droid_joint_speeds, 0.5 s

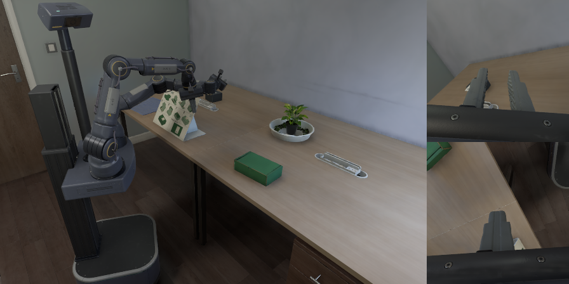R joints -55 35 -42 75 5 75 -74, 502 -37 342, 14 7 -99, -99 0 -14, 0. L joints 16 66 54 50 26 -79 60, 771 390 371, 57 82 -4, 70 -51 -50, 26. Torso joints 482. Base. Camera 280 -1337 848, 21 86 -46, 97 -24 0

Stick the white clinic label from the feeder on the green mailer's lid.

[0.00, 0.00, 0.00, 0.00, 0.00, 0.00, 0.00, 1.00, 0.00, 0.00, 0.00, 0.00, 0.00, 0.00, 0.00, 0.76, 0.000, -0.097, 0.308, -0.296]
